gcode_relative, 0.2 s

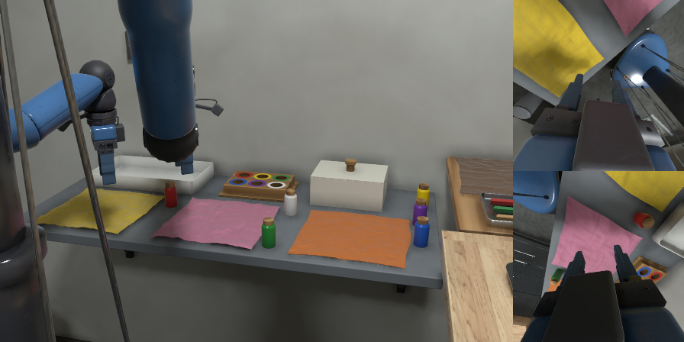R 549 -205 952, 0 0 -100, 96 29 0, 56. L 496 -33 952, 1 0 -100, -96 -29 -1, 56. Base. Camera -696 -308 1360, 94 -5 -33, -6 -100 -1

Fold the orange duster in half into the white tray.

M100 (base) 3.1 -4.2 -1.0
